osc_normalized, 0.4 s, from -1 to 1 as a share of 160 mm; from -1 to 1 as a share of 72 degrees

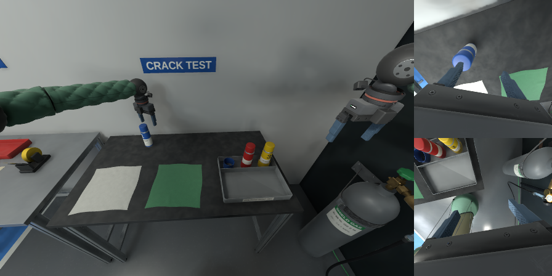R 480 -477 401, 0 0 -100, 0 -100 0, 110. L 909 301 206, 0 0 -100, -48 -88 1, 85. Base. Camera 147 -7 695, 77 -4 -64, -6 -100 0

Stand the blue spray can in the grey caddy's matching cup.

[0.001, -0.002, -0.001, 0.000, 0.000, 0.000, -1.00, 0.098, 0.269, -0.012, 0.000, 0.000, 0.000, -0.55, 0.000, 0.000, 0.000]
